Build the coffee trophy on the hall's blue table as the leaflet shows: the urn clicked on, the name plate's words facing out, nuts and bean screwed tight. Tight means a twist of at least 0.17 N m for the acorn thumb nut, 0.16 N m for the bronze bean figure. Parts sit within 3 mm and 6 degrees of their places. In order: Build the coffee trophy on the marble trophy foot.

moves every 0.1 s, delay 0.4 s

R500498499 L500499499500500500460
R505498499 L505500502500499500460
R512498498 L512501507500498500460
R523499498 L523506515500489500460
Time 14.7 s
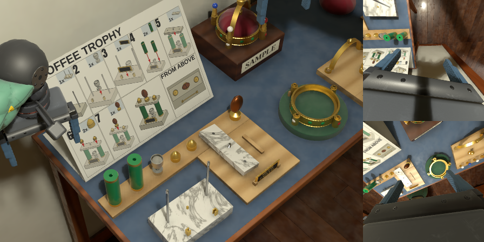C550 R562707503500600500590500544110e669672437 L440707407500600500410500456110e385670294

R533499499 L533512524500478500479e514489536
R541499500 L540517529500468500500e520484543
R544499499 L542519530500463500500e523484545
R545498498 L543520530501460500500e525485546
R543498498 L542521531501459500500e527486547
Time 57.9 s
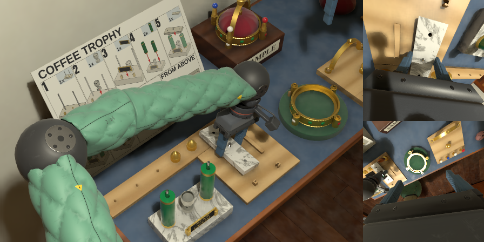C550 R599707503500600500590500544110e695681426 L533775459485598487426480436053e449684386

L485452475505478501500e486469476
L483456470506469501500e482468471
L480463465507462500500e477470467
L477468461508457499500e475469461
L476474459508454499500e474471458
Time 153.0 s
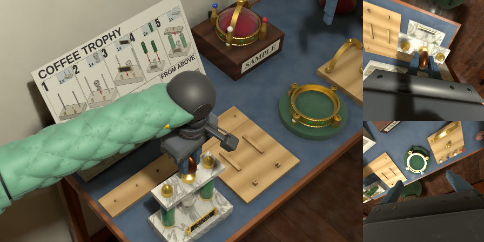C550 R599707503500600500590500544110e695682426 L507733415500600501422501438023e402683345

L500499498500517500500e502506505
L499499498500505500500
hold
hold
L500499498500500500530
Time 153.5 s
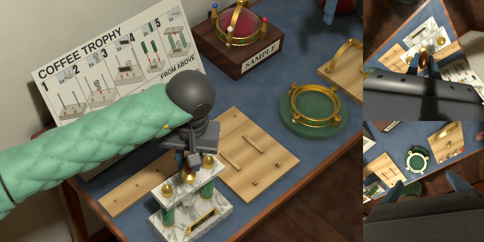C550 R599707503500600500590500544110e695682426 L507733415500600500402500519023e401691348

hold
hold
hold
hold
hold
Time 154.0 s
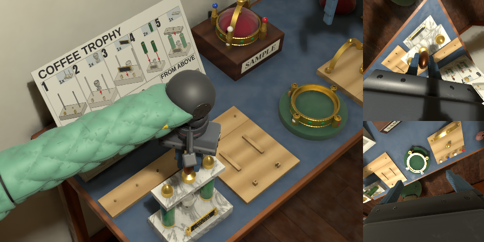C550 R599707503500600500590500544110e695681426 L507733415501600500403501524026e401691348

L499499499500491500500
L499499499500476500500
L499498499500461500500e503489499
L500498498500450500500
L500498498500444500500
L500499498500442500500e503485497
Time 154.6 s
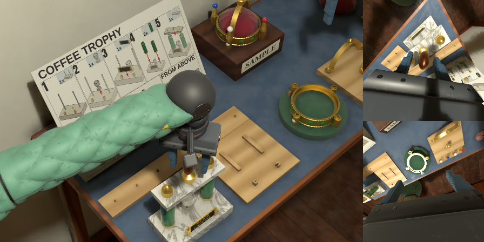C550 R599707503500600500590500544110e695682426 L507733415500600500402500520053e401691348

L499499499501442500500
L499498499501442500500e505482496
L500499499500441500500
L500498499500443500500e506482497
L500498499501442500500
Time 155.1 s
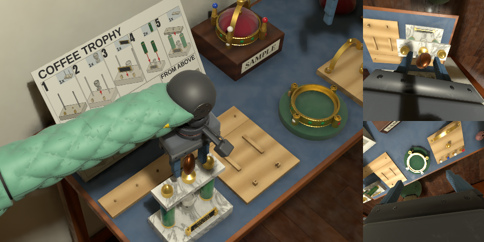C550 R599707503500600500590500544110e695681426 L507733415500600500428500431053e402681345

L499498498501441500500e507480496
L500499498500441500500
L500498499500442500500e509479497
L500499499501442500500
L499498499501441500500e510478495
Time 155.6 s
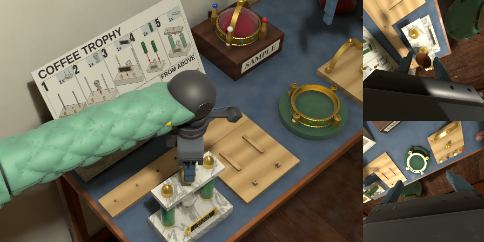C550 R599707503500600500590500544110e695682426 L507733415500600500523500403053e405670341

L499498498500441500500
L499498498500442500500e513477496
L500498499501441500500
L500498499501442500500e516475496
L500499498500443500500
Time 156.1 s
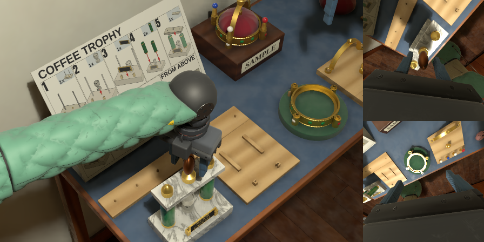C550 R599707503500600500590500544110e695682426 L507733415500600500595500470053e410658337

L499498498500441500500
L499499499500447500500e519477497
L499498499501454500500
L500498499500467500500
L500498498500483500500
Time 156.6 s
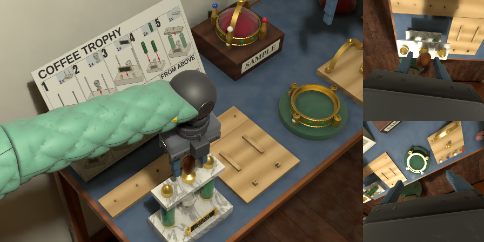C550 R599707503500600500590500544110e695682426 L507733415500600500573500568053e417644333

hold
hold
L499499499500501500460
L500498499500500500460
L500498499500500500460
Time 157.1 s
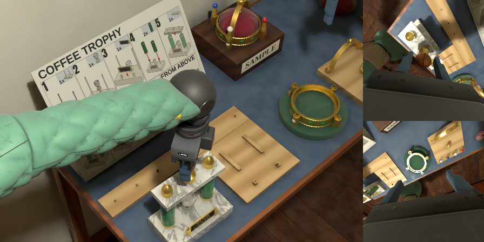C550 R599707503500600500590500544110e695682426 L507733415500600500523500597053e423636330

L500499498500500500460
L500499498501500500490
L500499498500500500490
L500499498500509500490
L500499498500524500500
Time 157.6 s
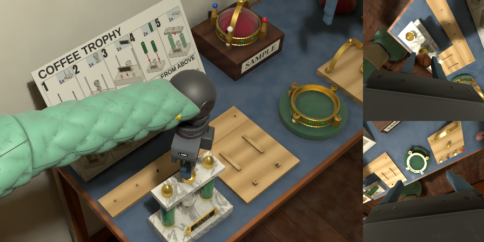C550 R599707503500600500590500544110e695682426 L507733415500600499523501597039e423637330

L500499498500539500500
L500499498500550499500e483528514
L500499498500556499500
L500499498500558500500
L500499498500559500500e485533515
L500499498499559500500
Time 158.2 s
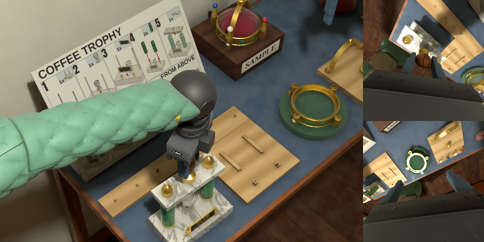C550 R599707503500600500590500544110e695682426 L507733415499600500551500586038e419641332

L500499498499559500500e488530514
L500499498499559500500
L500499498500558500500e491528513
L499499498500559500500
L499499498500558500500e493527512
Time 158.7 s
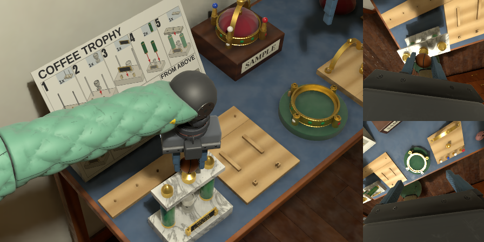C550 R599707503500600500590500544110e695682426 L507733415499600500600501491038e410658337

L499499498499558500500
L499499498499558500500e495526512
L499499498499557499500
L499499498499559499500e496526511
L499499498499559500500
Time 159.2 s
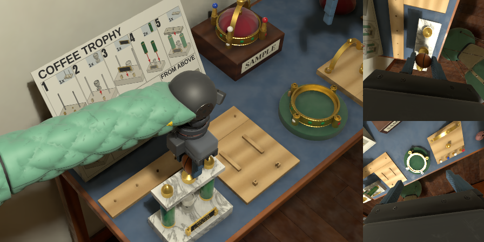C550 R599707503500600500590500544110e695681426 L507733415499600501543501410038e405670342

L499499498499559500500e499522511
L499499499499558500500
L499499499499558501500
L499499499500558501500e500522511
L499499499500553501500
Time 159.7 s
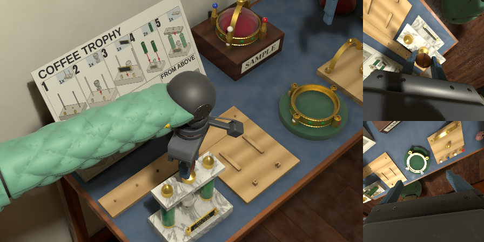C550 R599707503500600500590500544110e695681426 L507733415500600501444501417038e402681345

L499499499500547501500e501514508
L499499499500533501500
L500499499500517501500
hold
hold
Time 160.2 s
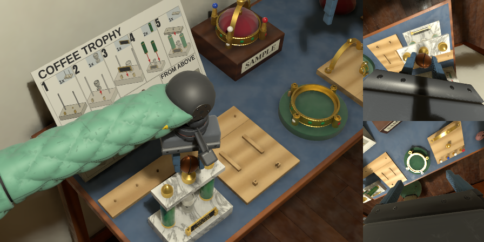C550 R599707503500600500590500544110e695682426 L507733415501600500400501494038e401689347

L499499499500500501514
hold
hold
hold
L500498498500497500500
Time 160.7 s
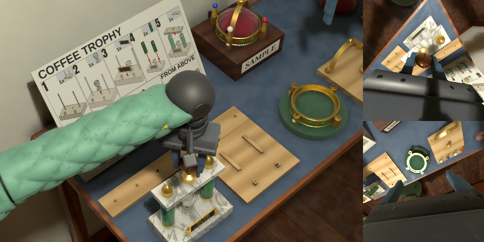C550 R599707503500600500590500544110e695682426 L507733415501600500403501523038e401692348

L500498498500484500500
L500499498500469500500
L500499499501455500500e502489498
L500498499501447500500
L500498498500443500500e503482496
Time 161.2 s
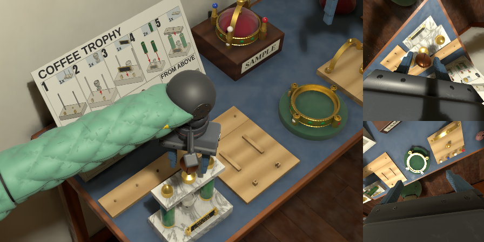C550 R599707503500600500590500544110e695682426 L507733415500600499402500520052e401691349

L499499498500442500500
L499498499501442500500
L499498499501442500500e504485497
L500498499500442499500e505481496
L500498499500443499500
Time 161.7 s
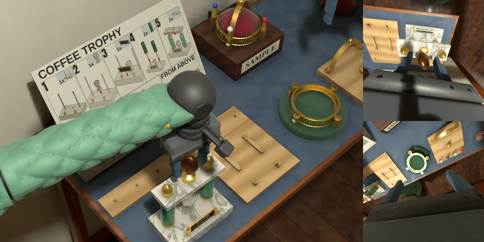C550 R599707503500600500590500544110e695681426 L507733415500600500428500431052e402682346

L500498498501442500500
L500499498501443500500e508481497
L499499499500442500500
L499498499500441500500e510479497
L500498498500442500500
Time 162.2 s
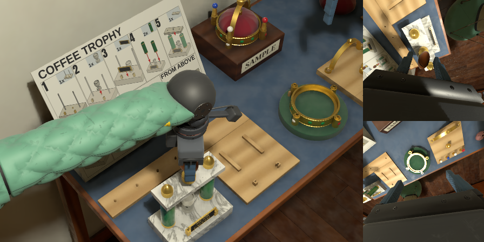C550 R599707503500600500590500544110e695681426 L507733415500600500513500401052e404674343

L500498498501442500500e511478496
L499499499501443500500
L499498499500443500500e514477497
L499498499500442500500
L500498499500441500500
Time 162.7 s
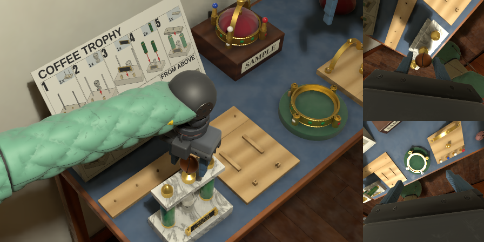C550 R599707503500600500590500544110e695681426 L508733415500600500592500461052e408662339

L500499498500443500500e517476497
L499499498500444500500
L500498498501450500500
L500498499501459500500
L499498499500476500500e512489502
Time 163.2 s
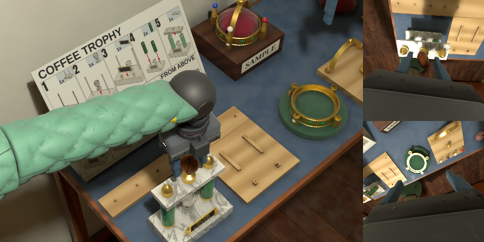C550 R599707503500600500590500544110e695681426 L507733415500600499580500560052e414649335

L499499499500490500500
hold
L500499498500500500460
L499498498500501500460
L500498499500501500460
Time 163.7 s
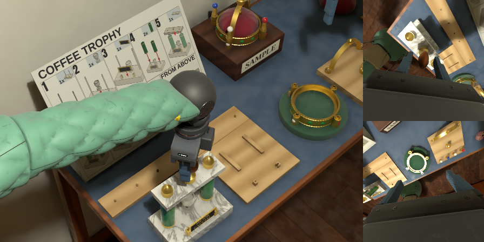C550 R599707503500600500590500544110e695681426 L507733415500600500524500597052e421638331

L500499499500500500476
L500499498500502500500
L500499498500513500500
L500499498500527500500
L500499498500540500500
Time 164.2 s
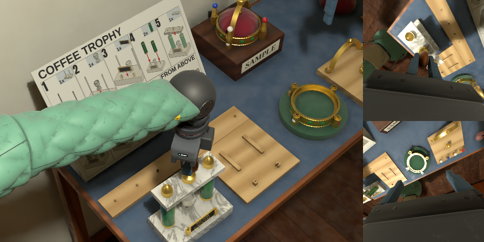C550 R599707503500600500590500544110e695681426 L507733415500600500523500597023e422637330

L500499498500546500500
L500499498500550500500e486528514
L500499498499551500500
L500499498499550500500
L500499498499550500500e489527513
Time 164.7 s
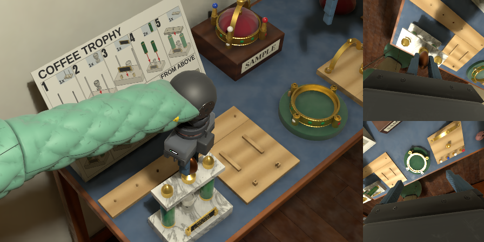C550 R599707503500600500590500544110e695681426 L507733415499600500567500574023e416645333

L500499498500550500500
L500499498500549500500e492525512
L499499498499544500500
L499499498499538500500
L499499498500531500500e496516509
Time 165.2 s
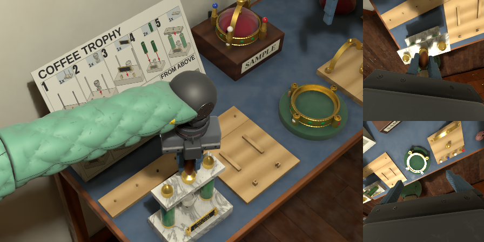C550 R599707503500600500590500544110e695682426 L507733415499600500600501494023e410657337

L499499498500525500500
L499499498500521500500
L499499498500517500500
L499499498500514500500
L499499498500510500500
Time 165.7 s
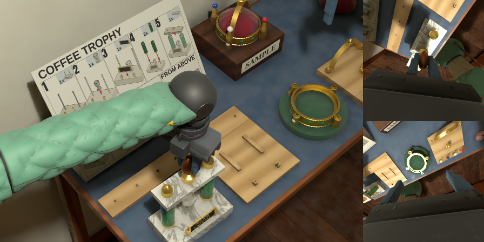C550 R599707503500600500590500544110e695681426 L507733415500600500577501436023e407664340

hold
hold
hold
L499499498500501500522
hold
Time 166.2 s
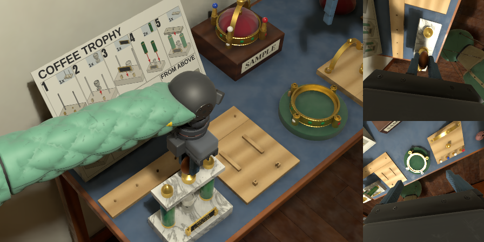C550 R599707503500600500590500544110e695681426 L507733415500600501563501422023e406667340

hold
hold
hold
hold
hold
L500489499
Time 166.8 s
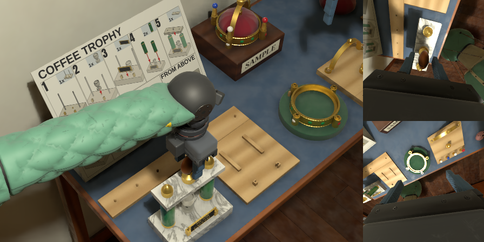C550 R599707503500600500590500544110e695681426 L507733415500600500562501421045e406668340

L500479499e504493500
L500472498e505490499
L498471496e503491497
L491474490e497495490
L481477483e489499481
L470477474e481502470
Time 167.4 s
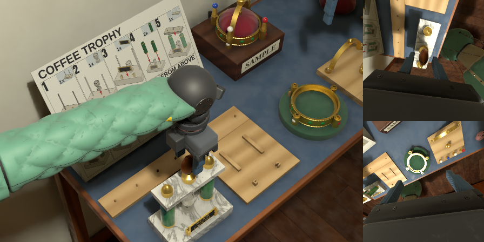C550 R599707503500600500590500544110e695681426 L507728415500600500562501421045e406666340

L464475468e477503462
L463477466e477505460
L468484470e481507466
L477493479499500500500
L486500487
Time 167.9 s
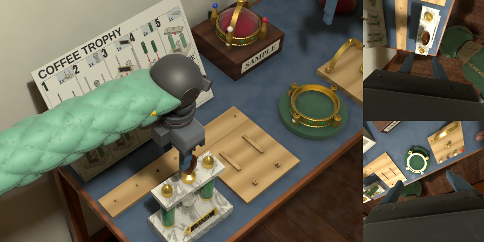C550 R599707503500600500590500544110e695681426 L498716408500600501562501421045e402662330

L494503494
L497501497
hold
hold
hold
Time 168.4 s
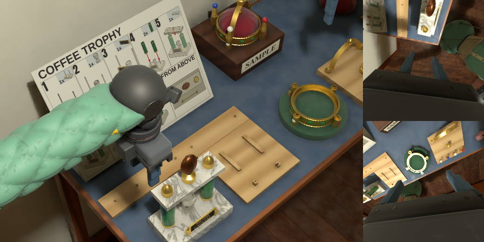C550 R599707503500600500590500544110e695682426 L486711397500600500562500421045e393665312

hold
hold
hold
hold
hold
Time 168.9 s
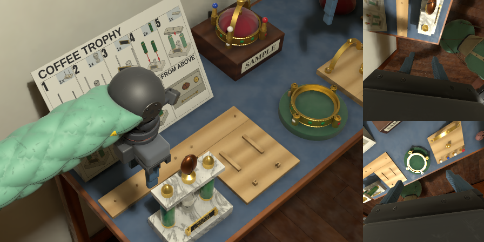C550 R599707503500600500590500544110e695682426 L486711396500600500562500421045e392665312

hold
hold
hold
hold
hold
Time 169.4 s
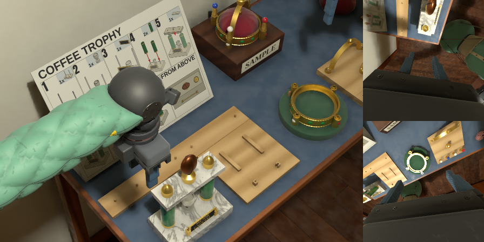C550 R599707503500600500590500544110e695682426 L486711396500600500562500421045e392665312

done
